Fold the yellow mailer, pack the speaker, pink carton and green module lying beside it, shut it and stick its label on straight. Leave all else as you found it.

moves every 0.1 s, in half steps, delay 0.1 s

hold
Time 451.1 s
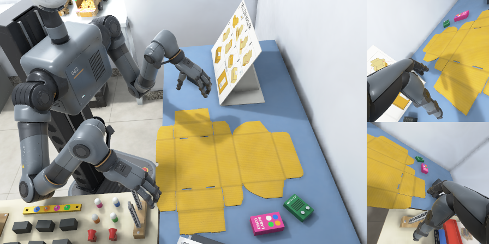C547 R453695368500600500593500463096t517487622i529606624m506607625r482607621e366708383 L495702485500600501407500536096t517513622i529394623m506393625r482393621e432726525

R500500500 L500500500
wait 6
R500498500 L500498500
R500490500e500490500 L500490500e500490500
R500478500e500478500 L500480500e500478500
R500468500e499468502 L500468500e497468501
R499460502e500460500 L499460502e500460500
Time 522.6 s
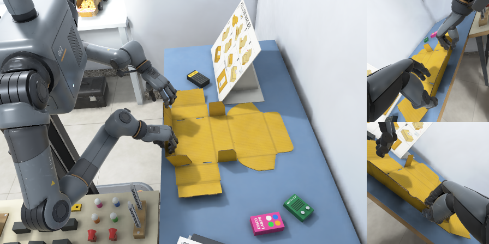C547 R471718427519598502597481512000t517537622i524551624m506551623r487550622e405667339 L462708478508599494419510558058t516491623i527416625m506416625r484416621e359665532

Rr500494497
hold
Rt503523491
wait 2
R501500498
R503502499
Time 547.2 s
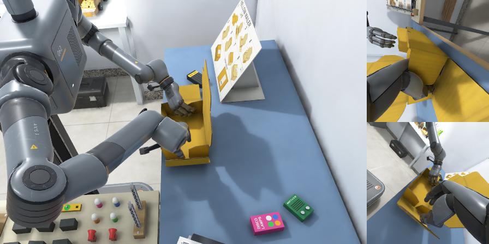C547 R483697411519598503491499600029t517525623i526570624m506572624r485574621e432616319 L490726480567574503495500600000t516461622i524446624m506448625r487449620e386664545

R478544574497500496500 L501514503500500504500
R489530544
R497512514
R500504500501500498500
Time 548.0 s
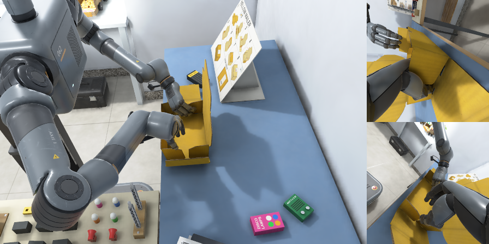C547 R479704421521598502491500600035t517521623i526572625m506572624r485573621e435626323 L490726480566575503495501600000t516461622i524446624m506448625r487449620e386664545

R492550503499504506500m500495500
R492556503499506506500t500504500i500497500
R495550502500504504500t500504499i500497499
R497530501t500501500i500499500r500499500
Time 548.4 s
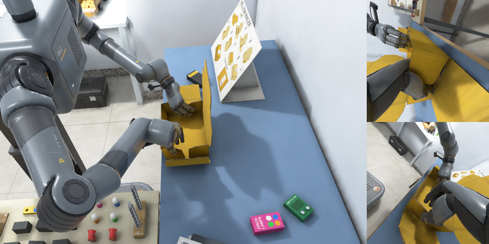C547 R477715422517599501494500600025t517526623i525567624m506567624r486568621e435633325 L490726480566575503495500600000t516461622i524446624m506448625r487449620e386664545

R500510500t500504500i500498500m500499500
Rt501510498i500494499m500496499
Rt500502500i500498500m500497500r500497500
Rt500502501i500497501m500496501r500494500
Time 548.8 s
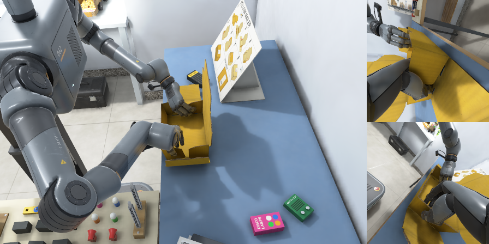C547 R477716422517599501494500600015t517532622i525563624m506565624r486567621e435634325 L490726480566575503495501600000t516461622i524446624m506448625r487449620e386664545

Ri500498501m500496501
Rt500502501i500495500m500495500r501494500
Rt500505500i499494500m500494500r501494500
Rt500506500i499494500m500494500r501494500
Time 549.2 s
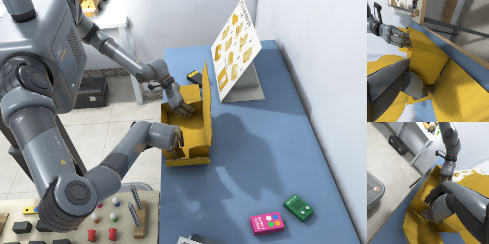C547 R477716422517599501494500600009t517533624i525559625m506559625r486559621e435634325 L490726480566575503495501600000t516461622i524446624m506448625r487449620e386664545

Rt500506500i499494500m500494500r501494500
Rt500506500i499494500m500494500r500495500
Rt500502499i500498499m500499499r500495499
R502502501t501511496i500494497m500498498r500495499
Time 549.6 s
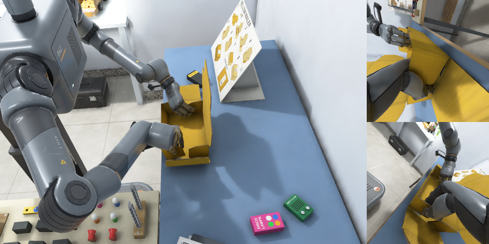C547 R477716422517599501494500600000t517537625i524553626m506553626r487553622e435634325 L490726480566575503495501600000t516461622i524446624m506448625r487449620e386664545

Rt502520492i499491495m500496497r500497499
Rt503525490i499488495m500494497r500497499
Rt503524490r500496498
R502500501499500502500
R508504502500500509500
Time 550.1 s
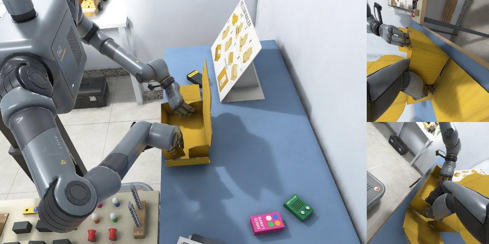C547 R477716422517599501494500600000t517538624i524552624m506553624r487552621e435634325 L490726480566575503495500600000t516461622i524446624m506448625r487449620e386664545

R513506502499502515500
R515508501498502517500
R516508504500500518500 L500514504
R517508502500500518500 L501514503501500498500
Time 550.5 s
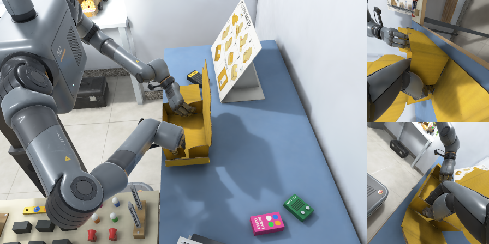C547 R479717422506600500494500600000t517538624i524552624m506553624r487552621e440633328 L490726480566575503495500600000t516461622i524446624m506448625r487449620e386664545

R515508501498500517500e527498518 L500516504500498491500
R510506503499500511500e519496512 L500516504500498487500
L500516504502500487500
Lt505479492i499511496m500506497r500504498
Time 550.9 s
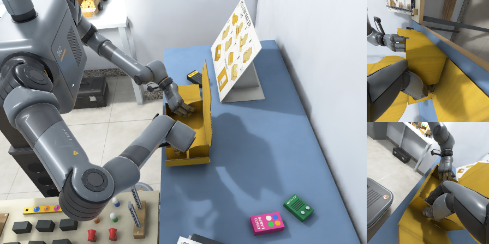C547 R480718422496600500494500600000t517538624i524552624m506553624r487552621e444632331 L490726480573569503495501600000t516461622i524446624m506448625r487448621e382665543

R503502499 L501514503
L500514504
R504500502
L501516503501500498500
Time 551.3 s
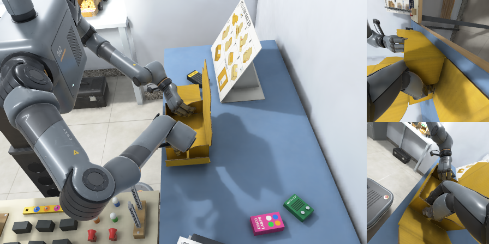C547 R481718422496600500494500600000t517538624i524552624m506553624r487552621e444632330 L490726480573568503495501600000t517461623i524446624m506448625r487449621e382665543

Rt502513495i499494497m500497498r500498499
R502502501t500501500i500499500m500499500r500499500 L500516504501500494500
Rt500499500i500501500m500501500r500501500
Rt500499500i500502500m500502500r500502500 L500516504500500496500
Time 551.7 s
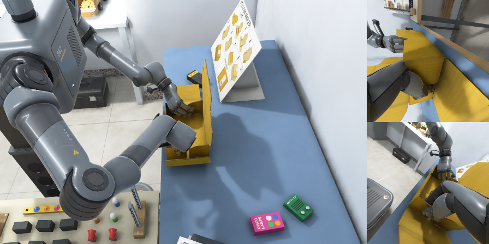C547 R481718422496600500494500600000t516537624i524553625m506553624r487553622e444632330 L490726480575566503495500600000t517460623i524446624m506447625r487449621e381665542

R501482498t500501500i500500499m500501500r500501500
R501442494501500498500t500500499i500501500m500501500r500501500
R504414484504500496500t500495499i501507500m500506500r499507500
R509412469506500492500t500489500i501515500m500509500r499514500
